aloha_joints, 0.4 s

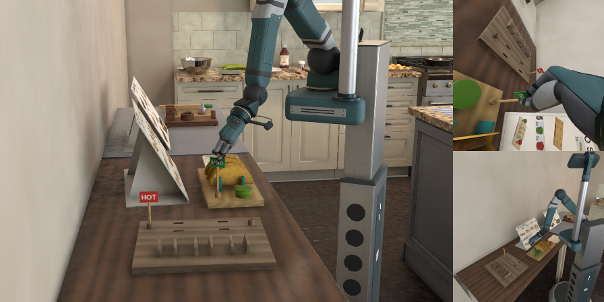R joints -67 36 132 -36 -35, 258 445 139, 42 11 -90, -7 99 8, 0, tips 15 40 124, 16 53 126, 6 43 71. Torso joints 807. Base. Camera -438 1972 597, 39 -89 -25, -92 -40 -1
[-1.166, 0.625, 2.311, -0.633, -0.610, 0.00, 0.015, 0.040, 0.124, 0.016, 0.053, 0.126, 0.006, 0.043, 0.071, 0.807, 0.000, 0.000, 0.000]

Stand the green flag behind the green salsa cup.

[-1.160, 0.625, 2.299, -0.597, -0.537, 0.00, 0.016, 0.043, 0.123, 0.017, 0.050, 0.125, 0.006, 0.043, 0.071, 0.807, 0.000, 0.000, 0.000]
